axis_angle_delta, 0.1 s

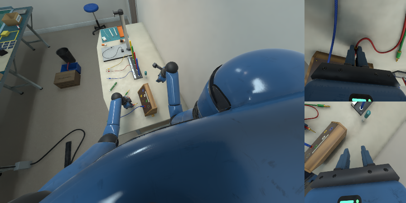R 517 -331 1040, 46 5 -88, 61 -74 28, 36. L 511 -47 831, -1 -31 -95, 100 -3 0, 10. Camera 85 -30 1685, 39 -22 -90, -49 -87 0

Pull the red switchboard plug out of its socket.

right position: 0.0 0.0 0.0
left position: 0.0 0.1 -1.1; rotation: 0.75 -0.66 -0.03 0.2; gripper: 0.0
